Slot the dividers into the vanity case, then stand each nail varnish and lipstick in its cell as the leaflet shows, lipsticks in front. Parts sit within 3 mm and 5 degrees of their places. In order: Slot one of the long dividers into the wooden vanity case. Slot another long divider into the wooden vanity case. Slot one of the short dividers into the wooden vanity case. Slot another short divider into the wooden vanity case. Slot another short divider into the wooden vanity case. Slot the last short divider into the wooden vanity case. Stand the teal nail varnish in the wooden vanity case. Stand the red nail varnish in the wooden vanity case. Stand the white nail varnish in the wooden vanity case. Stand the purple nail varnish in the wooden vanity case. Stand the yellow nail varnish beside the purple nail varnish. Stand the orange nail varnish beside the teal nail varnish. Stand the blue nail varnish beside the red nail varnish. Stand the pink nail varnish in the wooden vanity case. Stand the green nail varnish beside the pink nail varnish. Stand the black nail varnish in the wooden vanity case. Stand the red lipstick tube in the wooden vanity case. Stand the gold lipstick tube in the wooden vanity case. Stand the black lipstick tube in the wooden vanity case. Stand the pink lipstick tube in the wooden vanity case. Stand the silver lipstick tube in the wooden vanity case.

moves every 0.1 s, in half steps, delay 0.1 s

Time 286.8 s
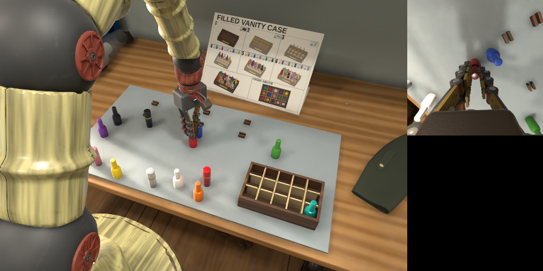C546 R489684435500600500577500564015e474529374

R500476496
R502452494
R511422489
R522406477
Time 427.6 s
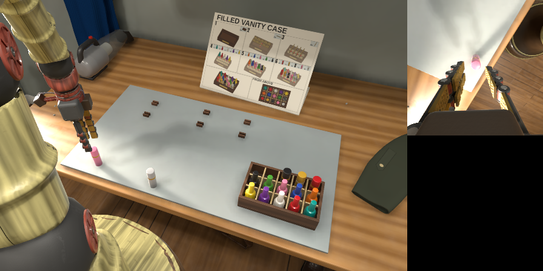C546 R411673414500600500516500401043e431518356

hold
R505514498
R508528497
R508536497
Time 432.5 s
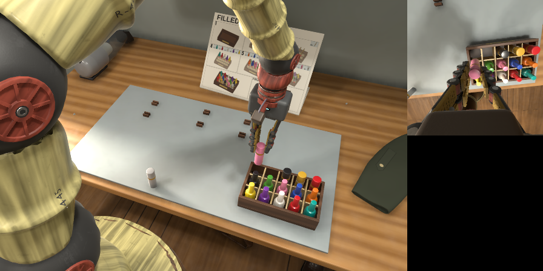C546 R541658396499600500591501459022e495513339

R528496494501492496500
R508496497
hold
hold
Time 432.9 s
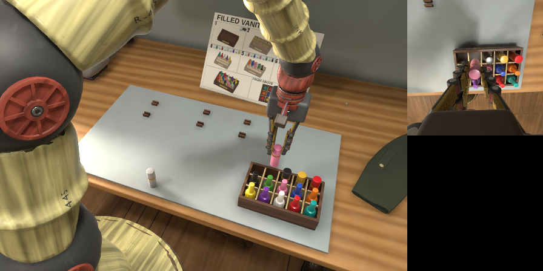C546 R549658394500600500594500465022e498515339

hold
hold
R496496500
hold
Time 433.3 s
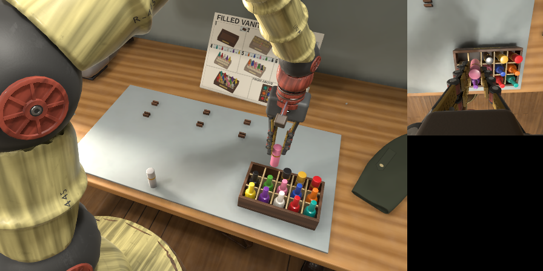C546 R549658395500600500594500465022e499515339

hold
hold
R501512498
R501528498
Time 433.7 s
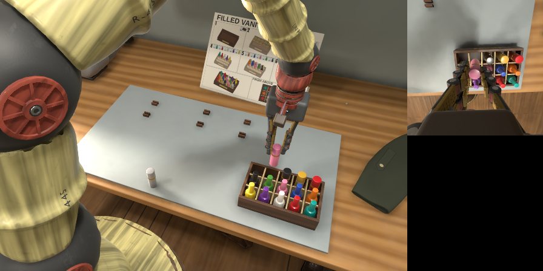C546 R548658395500600500594500465022e498515339

R500548500
R500558500
R498566499
R499564497
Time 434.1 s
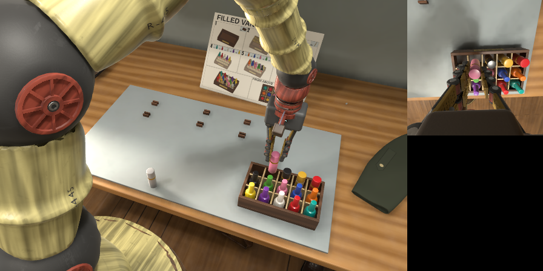C546 R549668395500600500594500465022e502520343

R499548497
R499530497
R498514499
R497508497500500500510
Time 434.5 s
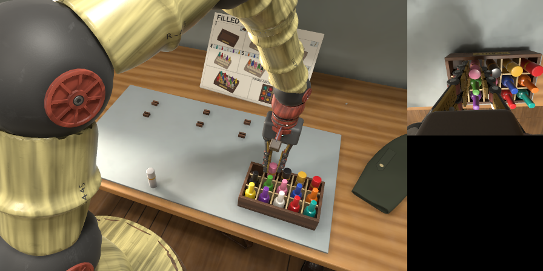C546 R549679395500600500594500465022e505527346

R496504499500500500509
hold
hold
hold
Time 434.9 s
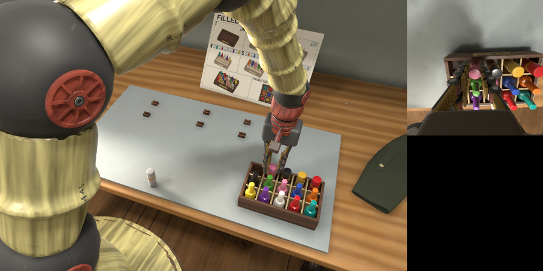C546 R549680395500600500594500465022e506528347

hold
hold
hold
hold
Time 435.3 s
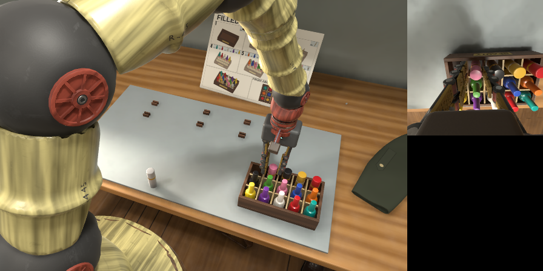C546 R549681395500600500594500465031e506528347

hold
R498474499
R496452499500502500500
R482440497500508500500
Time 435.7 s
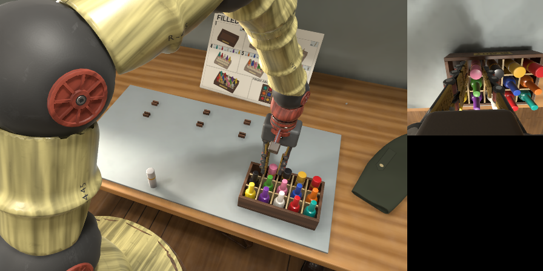C546 R549679395500600500594500465031e505527346

R458448496500516500512
R432466497500526500500
R411486497500534500500
R400498497499538502500
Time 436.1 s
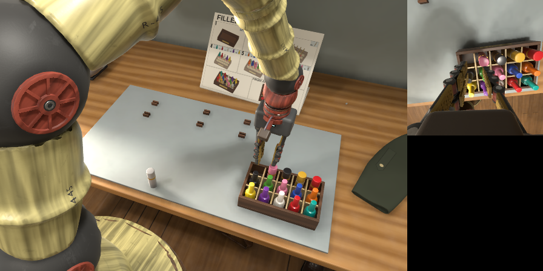C546 R541669395500600501589500454031e498519343

R398498496499538502500
R401498495499538502500
R402498493501538503500
R402498493501538503500
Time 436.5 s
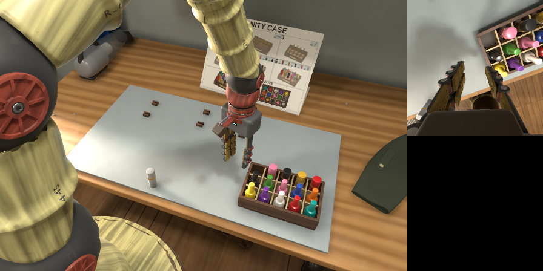C546 R520669394501600500573499431043e487514343

R402496493501538503500
R401496495499538502500
R401498495499538502500
R403498496501540503500
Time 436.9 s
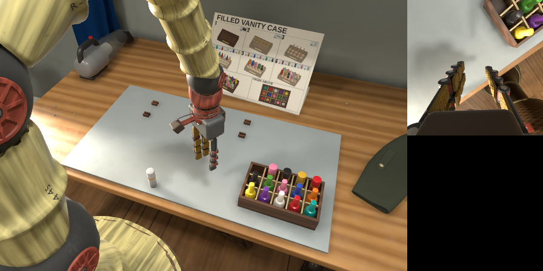C546 R498669393501600500550500414043e476511342

R403498494501540503500
R402496493501538503500
R403498494501538503500
R407498496501538503500
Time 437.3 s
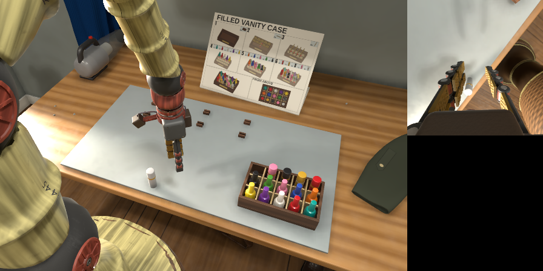C546 R477669393501600500524500403043e465509341

R418500496500536504500
R445510498500522504500
R474522496
R493518497499502502500
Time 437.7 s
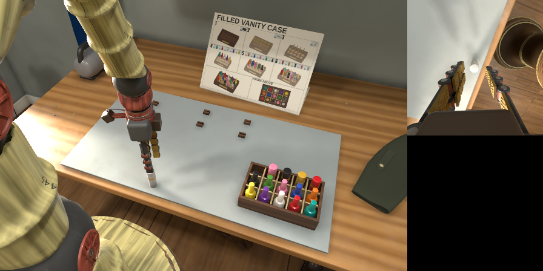C546 R460670392501600500500500400043e457509342

R498504499
hold
hold
hold
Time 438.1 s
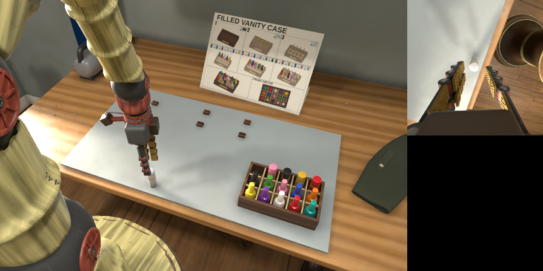C546 R459673392500600499499499400043e457511344

hold
R503498497
hold
hold
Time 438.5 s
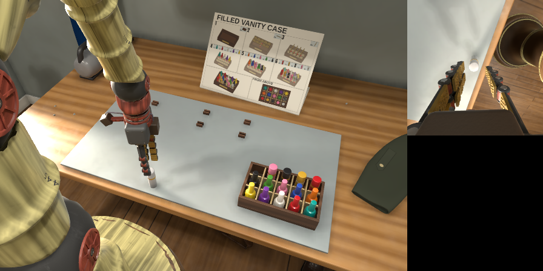C546 R459673392500600500499500400043e457511344

hold
R501512498
R502526501
R502536501
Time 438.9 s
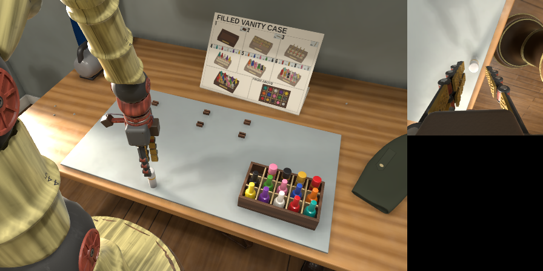C546 R459675392500600499499499400043e457512345

R502536501502500501460
R501526498502500501460
R501514496502500501460
hold
